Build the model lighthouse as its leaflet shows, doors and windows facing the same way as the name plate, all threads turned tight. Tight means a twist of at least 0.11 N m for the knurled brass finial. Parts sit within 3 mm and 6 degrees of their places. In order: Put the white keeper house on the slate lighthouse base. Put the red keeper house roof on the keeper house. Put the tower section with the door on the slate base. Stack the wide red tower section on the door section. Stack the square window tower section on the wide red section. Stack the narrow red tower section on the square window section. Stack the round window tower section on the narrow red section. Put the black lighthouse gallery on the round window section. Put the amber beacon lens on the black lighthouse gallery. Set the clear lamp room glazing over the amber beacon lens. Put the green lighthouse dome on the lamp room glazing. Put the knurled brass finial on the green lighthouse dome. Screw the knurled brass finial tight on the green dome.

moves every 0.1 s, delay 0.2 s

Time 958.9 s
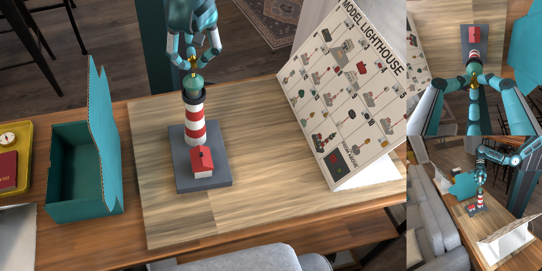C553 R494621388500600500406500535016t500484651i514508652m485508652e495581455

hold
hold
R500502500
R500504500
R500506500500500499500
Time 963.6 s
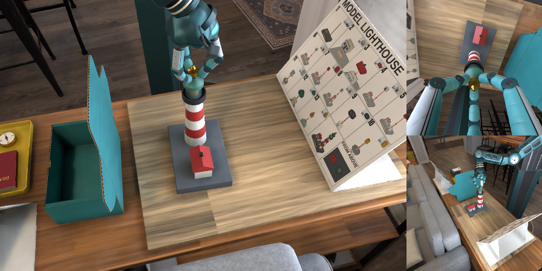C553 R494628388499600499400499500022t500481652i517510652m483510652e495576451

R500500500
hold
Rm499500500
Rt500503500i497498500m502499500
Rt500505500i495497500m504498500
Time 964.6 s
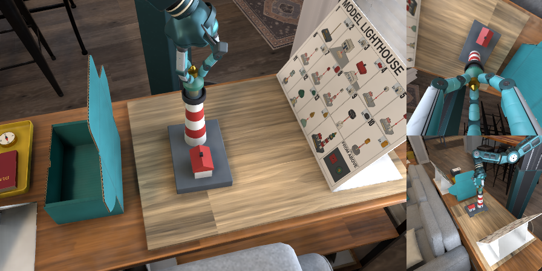C553 R494628388500600500400500491018t500483653i515509653m484509653e494574450

R500500500500522501500m509495495
R500500500500541501500i491495495
R500500501500551500500t500507497i491495495m510494495
R500500501499554500500i490494494m511494494
R500500501499554500500
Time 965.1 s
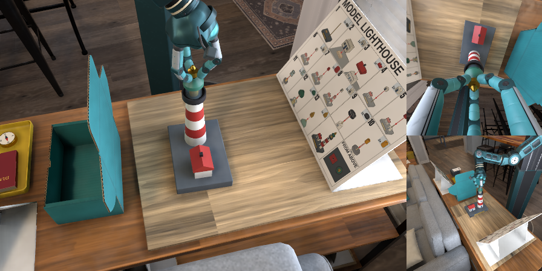C553 R494628387499600500401499513016t500484652i514508652m485509652e495580454

R501500501500554500500
R501500500500554501500t500508497m510494495
R501499500500550501500
R501499500499531501500
R501500500499512501500
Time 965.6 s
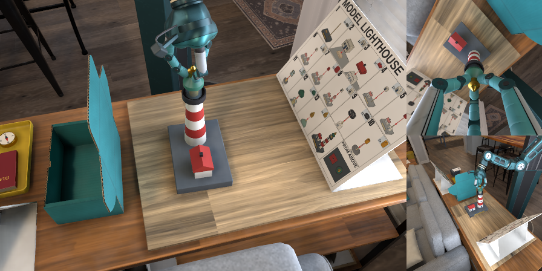C553 R494628388500600501468499595016t500484652i514508652m485508652e502590465

hold
R501499500
Rt500505498i492495496m508495496
R501500500500499500500t500502499i497498499m503498499
R501500500500495500500t500499500i501500500m499500500
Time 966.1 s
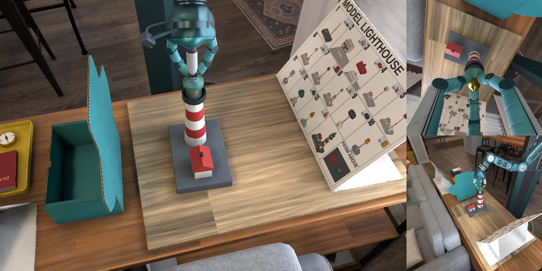C553 R494628388500600500496500600016t500484652i514508652m485509652e504592467

R501500500501477500500t500499500i501501500m499501500
R501500500501458500500t500498500i501501500m498501500
R499500500500449499500m498501500
R499500500500446499500i501500499
R499499500500446499500m500500499
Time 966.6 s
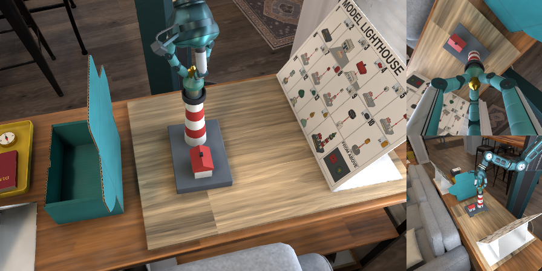C553 R495628388499600500454499589021t500482652i516510653m484509652e502590465

R500499500500446499500m501500500
R500500499500446500500
R500500499500450500500t500499499
R500499500500469499500t500499500
R500499500500489499500m499500500
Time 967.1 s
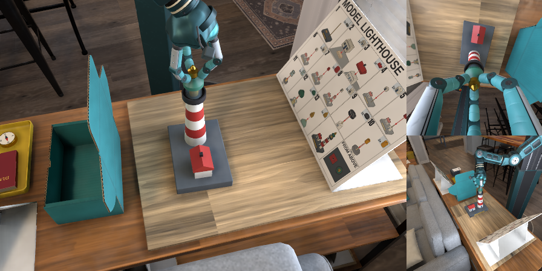C553 R494628388499600500400499508022t500481652i517510652m483510652e495579454

hold
hold
Rt500502500i498499500m502499500
R500500500500504500500t500505500i497498500m504498500
R500500500500523501500
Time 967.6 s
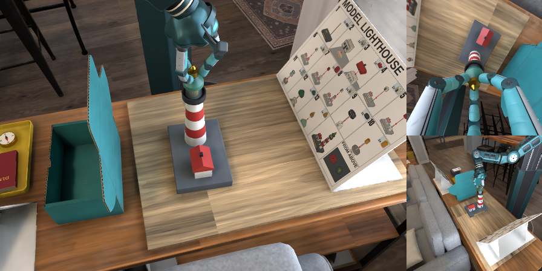C553 R494628388500600500401500490023t500480652i517510652m483510652e494574449

R500501500500543501500t500505500i496498500m501499500
R500500501500552500500t500502499i497498499m504498498
R500500501500554500500t500505496i493496496m509495495
R500501501500554500500t500508495i490494494m512493493
R501500500499554500500m511494494
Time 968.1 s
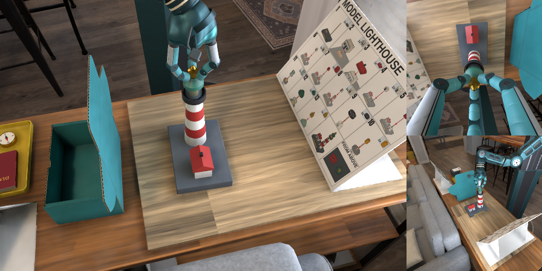C553 R494628388500600501414499551018t500483653i515509653m485509653e496583457

R501499500499554501500m509494495
R501499499499551501500
R501499499499532501500
hold
hold
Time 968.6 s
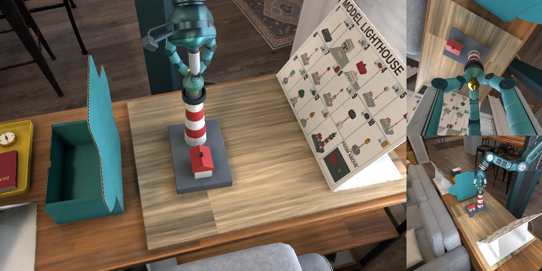C553 R494628388501600500491500600016t500483652i514508652m486508652e503591467

hold
Rt500504498i495497498m505497498
R501499499500496500500t500499500i499500500m501500500
R501499499500477500500i501500500m499500500
R500500499500457500500t500498500i501501500m499501500
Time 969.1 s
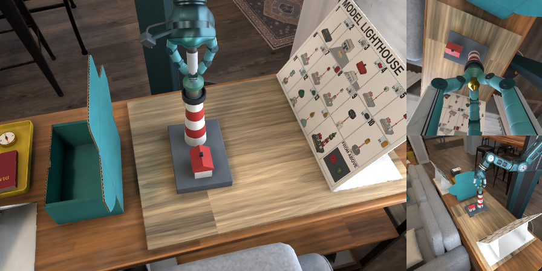C553 R494628388500600500495500600016t500483652i514508652m486508652e504592467

R499500499500448500500i500500499
R500500500500446500500
R500500500500446499500
R499500500500446499500m500500499
R499499500500446499500
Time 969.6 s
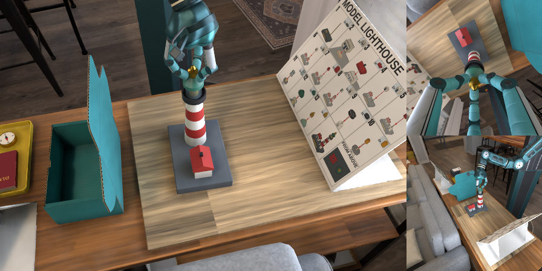C553 R494628388499600500423499563021t500481652i516509652m484509652e499587462

R500499500500450499500
R501499500501469500500
R501500500501489500500
R500500500500498500500
hold
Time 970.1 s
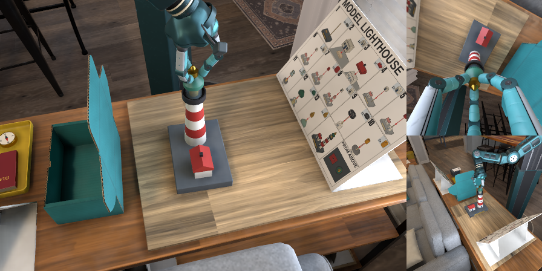C553 R494628388500600500400500492021t500481652i516509652m483510651e495575450

hold
Rt500502500i499499500m501500501
R500500500500505500500t500504500i497498500m502499501
R500500500500523500500i497498501m503498501
R500500500500542501500t500502500i501500500m499500500
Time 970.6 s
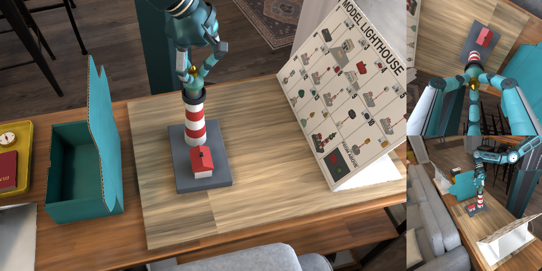C553 R494628388500600500400500490021t500482652i516509652m483510652e494574449

R500500501500552500500t500502498i497499498m504497497
R500500501500554500500t500506497i493496496m509495495
R500500500500554500500t500508496i489494495m511494495
R500500500500554501500t500509496i490494495m508495496
R500500500500554501500
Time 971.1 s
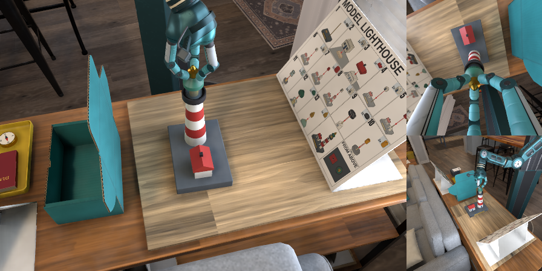C553 R494628388500600501426500567017t500483652i515508652m486508651e497585460

R500500500499550500500
R501500500499531500500
R501500500499511501500
hold
R500500500500500500500t500505498i494496497m505497498
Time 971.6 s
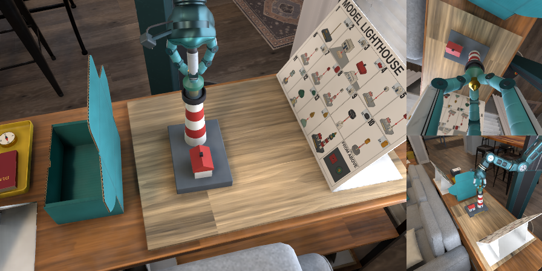C553 R494628388500600500495500600016t500484652i514508652m486508651e504592467

Rt500504499i496497498m504498499
Rt500501499i498499499m501499499
R500500500501496500500t500500499i501500500m500500499
R500500500501477500500t500499500m499501500
R500500500500457500500t500499500i501500500
R500500500500448500500
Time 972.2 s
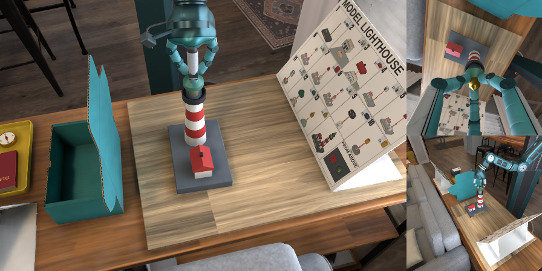C553 R494628388500600500493500600018t500483652i515509652m485509652e504592467

R500500500500446499500
R500499500500446499500
R499499500500446499500
R500500499500446499500
R500500499500450499500
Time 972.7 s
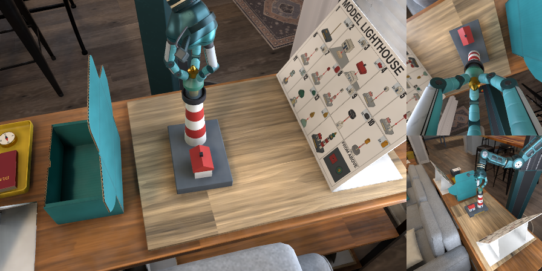C553 R494628388499600500417499555021t500481652i516509652m484509652e497585459

R500499500500469499500
R500499500500489500500
hold
hold
Rt500502500i498499500m502499500
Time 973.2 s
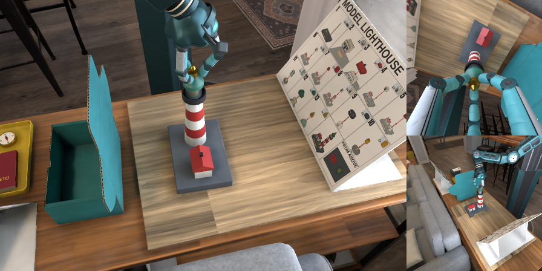C553 R494628388500600500401500490021t500481652i516509652m484509652e494574449

R500500500500505500500t500504500i496498500m503498500
R500500500500523500500
R500500500500542500500t500501500i499500500m501500500
R500500501500552500500t500503498i496498497m505497497
R500500501500554500500t500506497i492495495m510494495
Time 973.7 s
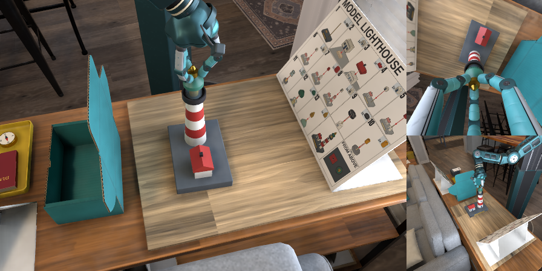C553 R494628387500600500400500504018t500483653i514508653m484509653e495577452

R501500501500554500500t500508496i489494494m512493494
R501500500500554501500m510494495
R501500500500554501500
R501500500499550501500
R501499500499531501500
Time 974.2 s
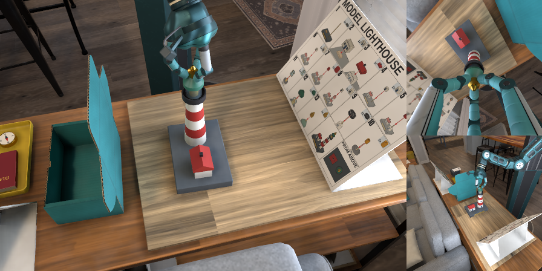C553 R494628388500600501449499586016t500484652i514508652m485508652e500589464

R501499499499511501500
hold
hold
Rt500505498i493496496m508495496
R501500500501496500500t500502499i497499499m503498499
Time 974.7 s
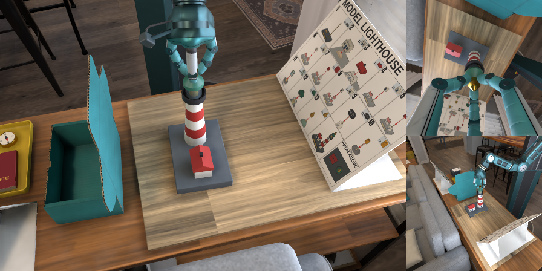C553 R494628388500600500495500600016t500484652i514508652m485509652e504592467

R501500500501477500500t500499500i501500500m499500500
R501500500500457500500t500499500m499501500
R500500500500448500500t500499500i501501500m498501500
R500500500500446500500
R500499500500446499500
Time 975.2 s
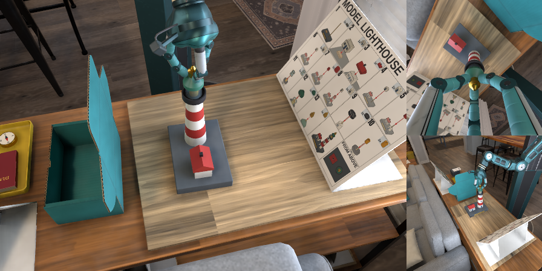C553 R494628388500600500454500589020t500482652i516509652m484509652e502590466

R499499500500446499500i500500499
R499500499500446499500
R500500499500450499500
R501499500500469499500
R501499500500489500500
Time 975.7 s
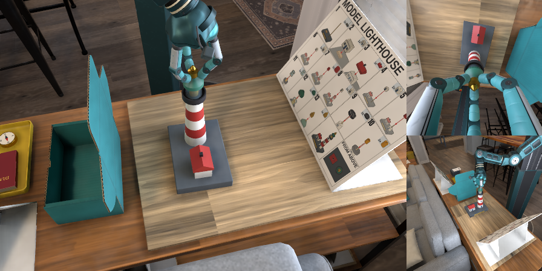C553 R494628388500600500402500518021t500482652i516509652m483510652e495579454

hold
hold
Rt500502500i499500501m502499500
R499500500500504500500t500504500i497499501m504498500
R499500500500523500500
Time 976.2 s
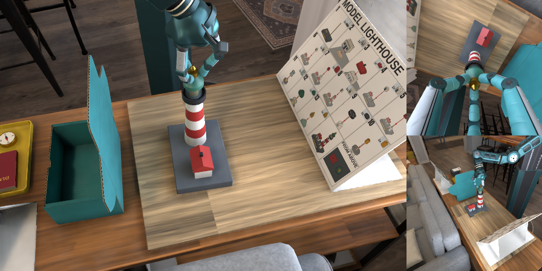C553 R495628388500600500400500490021t500482652i516510652m483510652e494574449

R499500500500542501500t500499500i496498500m500500499
R500500501500552500500t500501499i499499499m502499499
R501500501500554500500t500505498i495497497m506496497
R501500500500554500500t500509496i492495495m510494495
R500500500500554501500t500511495i489494494m511493494
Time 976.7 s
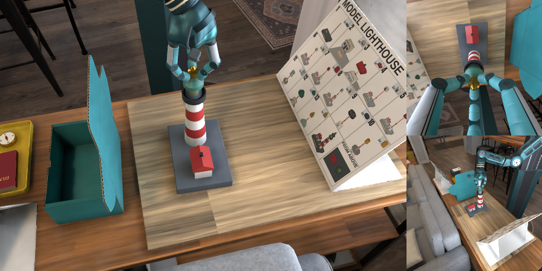C553 R494628388500600500414500551019t500482653i515508653m484509652e496583457

R500500500499554501500t500510496
R500500500499550501500m510494495
R500500500499531500500m510494495
R500500500500511500500
R500500500500502500500
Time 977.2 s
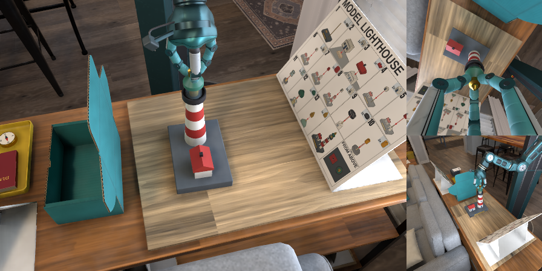C553 R494628388500600500491500600016t500484652i514508652m486508652e503591467

hold
Rt500507497i492495496m508495497
Rt500502499i497498499m503498499
R500500500500496500500t500499500i501500500m499500500
R500500500501477500500t500499500i501501500
R500500500501457500500t500498500i501501500m498501500
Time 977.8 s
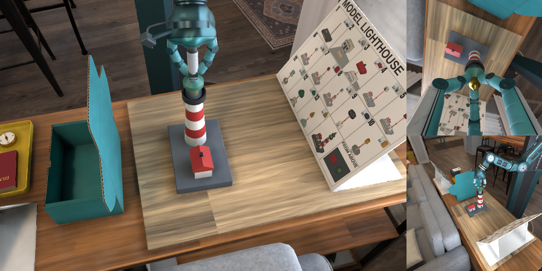C553 R494628388500600500495500600017t500484652i515508652m485508652e504592467

R499500500500448500500i501501500
R499500500499446499500i501500499
R500500500500446499500m500500499
R500499499500446499500
R500499499500446499500t500499500
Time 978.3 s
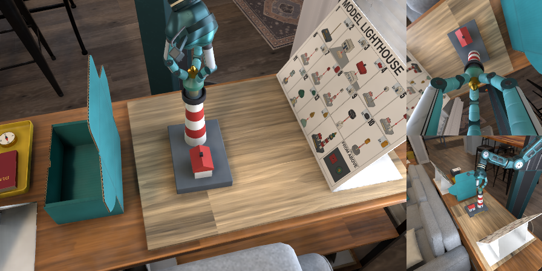C553 R494628388500600500423500563022t500481653i517510652m483510652e499587462

R500499500500450499500m499500501
R500499500500469500500i500500501
R500499500500489500500
R500500500
hold
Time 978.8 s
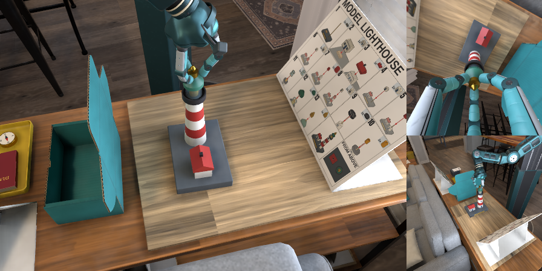C553 R494628388500600500400500491023t500480653i517510652m483510652e494575450

hold
Rt500503500i497498500m503498500
R500500500500505500500t500506500i495497500m505497500
R500500500500523500500
R500500500500542501500t500501500m500500499
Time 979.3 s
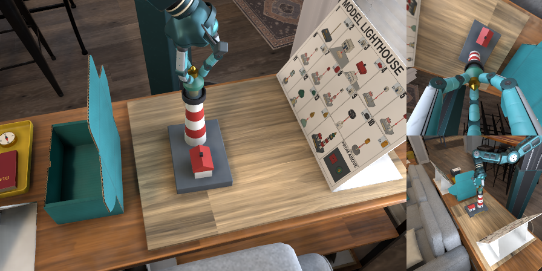C553 R494628388500600500400500491021t500482653i516509653m484509653e494574449

R500501500500552501500t500504497i496497497m506497496
R500501500499554500500t500508496i491495495m510494495
R500500500499554500500t500510495i488493493m513493494
R500500500500554500500
R500500501500554500500
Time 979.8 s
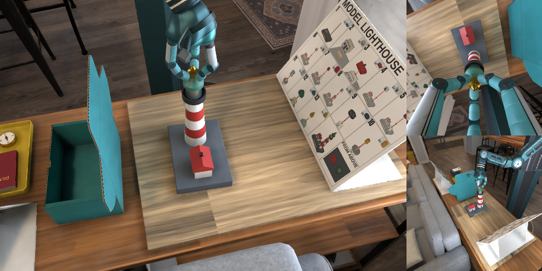C553 R494628388500600500426500567017t500483653i514508653m485509652e497585460

R500500501499551501500
R501500500499532501500
hold
Rt500508497i490494495m509494495
R500499500500500500500t500507497i492495496m508495496
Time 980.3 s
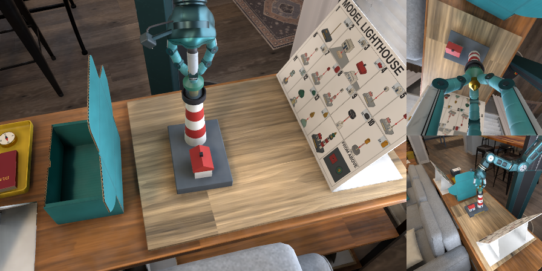C553 R494628388500600500495500600016t500484652i514508652m486508652e504592467

Rt500506497m508495496
Rt500505498i494496497m506496497
Rt500502499i498499499m502499499
R500500500500496500500t500499500i501500500m499500500
R500500500500477500500t500499500
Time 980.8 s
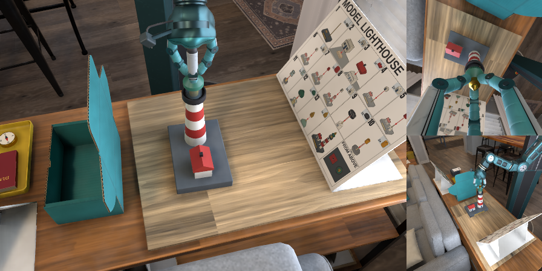C553 R494628388500600500495500600017t500483653i514508653m485509653e504592467

R500500501501457500500t500498500i501501500m499501500
R500500500500448500500t500498500i502501500m498501500
R500500499500446499500t500498500
R500500499500446499500i501501499
R499499500500446499500
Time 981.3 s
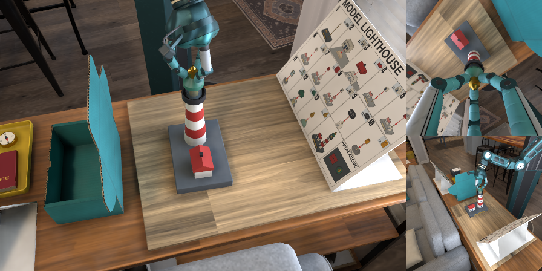C553 R494628388499600500445499584021t500481653i517510653m484510653e500589464

R500499500500446499500
R500499500500450499500
R500500500500469499500
R500500500500489500500
hold
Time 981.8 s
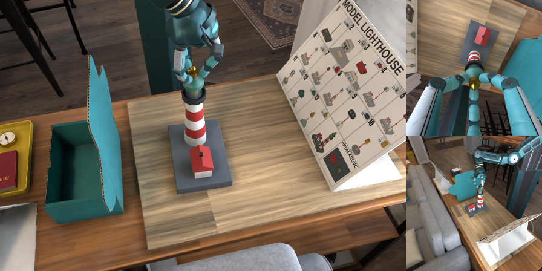C553 R494628388500600500400500494024t500480653i518510652m482510653e495576451

R500499500
Rt500504500i498499501m503498500
Rt500506500i496498501m505497500
R500500500500505500500t500506500i496498500
R500501500500523500500t500501499i494497499m501499499
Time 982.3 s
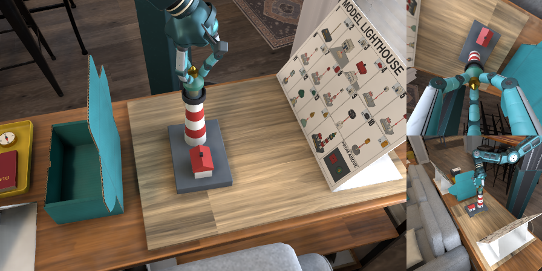C553 R494628388500600500401500490022t500482653i517510653m483510653e494574449

R499501500500542500500t500503499i497499499m503498499
R499500500500552500500t500507497i494497497m508496496
R500500501500554500500t500510496i491495495m512493494
R501500501500554501500t500512495i489493494m514492493
R501500501500554501500t500511495
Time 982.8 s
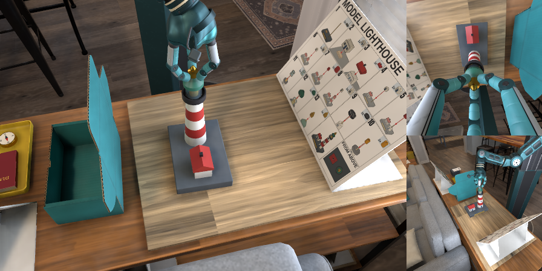C553 R494628387500600501414500551017t500484653i514508653m485509653e496583457

R501500501499554500500
R501500501499550500500m513492493
R501499500499532501500
hold
hold
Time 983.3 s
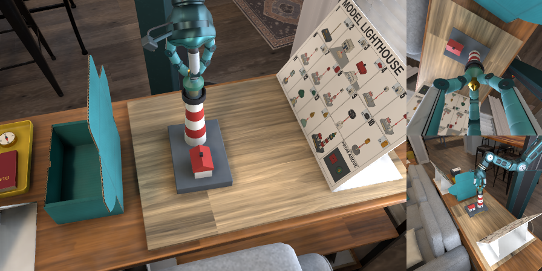C553 R494628388501600500491500600016t500484653i514508653m485509653e503591467

hold
Rt500505498i494497497m507496497
R501500500501496500500t500499500i499500500m501500500
R501500500501477500500i501500500m499500500
R501500500500458500500t500499500i501501500m499501500
R500500500500448500500t500499499i501501499m498501499
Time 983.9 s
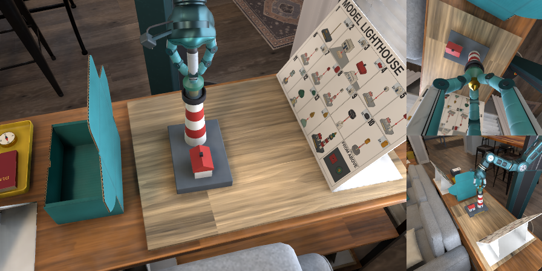C553 R494628388500600500488500599018t500483653i515508653m485509653e504592467

R499500500500446499500t500497499i502501499m497502499
R499500500500446499500t500497500i502501499
R499500500500446499500m498501500
R500499499500446499500t500499500
R500499499500450499500m501500500
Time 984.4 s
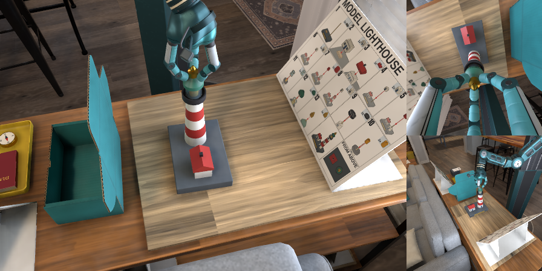C553 R494628388499600500411499546024t500480653i518510652m482511652e497585459

R501499500500469499500
R501499500500489500500i499500500
hold
hold
Rt500503500i498499500m502499500
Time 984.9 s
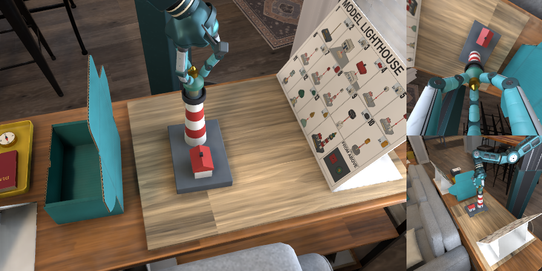C553 R495628387500600500401500489025t500479653i518510652m482510652e494574449

R499500500500505500500t500505500i496498500m504498500
R499501500500523500500t500505500
R499501500500542500500t500505500i496498500m504498500
R500500501500552500500t500500499i498499500m500500499
R501500501500554500500t500504498i496498498m505497497
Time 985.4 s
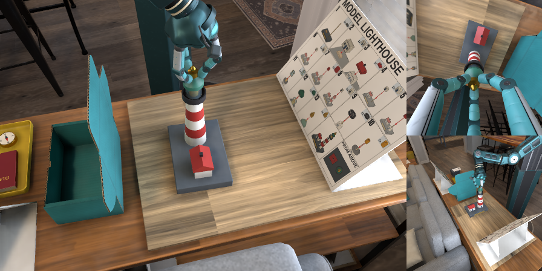C553 R494628387500600500401500513019t500483653i515509653m484509653e495577452

R501500501500554501500t500508496i492495495m509495495
R501500500500554501500t500511495i489494493m512493494
R501500500499554500500i490494494
R501499500499550500500t500509496
R500499499499531500500
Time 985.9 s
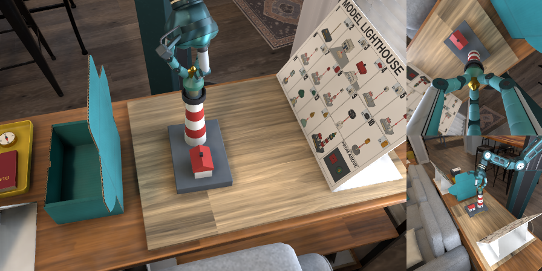C553 R494628388500600501450499586016t500484652i514508652m485509652e500589464

R500499499500511501500
hold
R500499499500500500500
hold
Rt500507497i492495496m508495496
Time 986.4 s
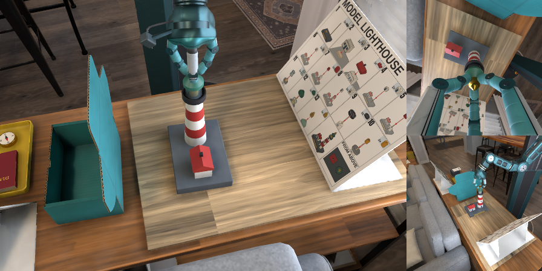C553 R494628388500600500495500600016t500484652i514508652m485508652e504592467

Rt500502499i497498499m503498499
R500499500500495500500t500499500i501500500m499500500
R500500500501477500500t500499500i501501500m499501500
R500500500501457500500t500498500i502501500m498501500
R500500500500448500500
R500500500500446499500
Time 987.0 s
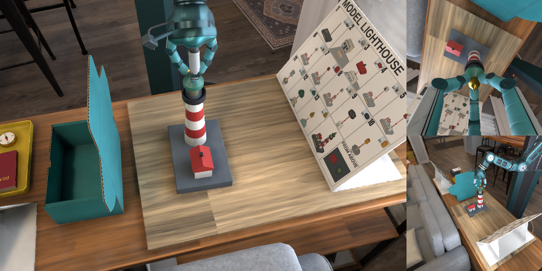C553 R494628388500600500481500598019t500482653i516509653m484509652e503591466

R500500500500446499500m500500499
R500500500500446499500t500499500m500500499
R500500500500446499500m499500500
R500499499500450499500t500499500
R500499500500469499500i501500500
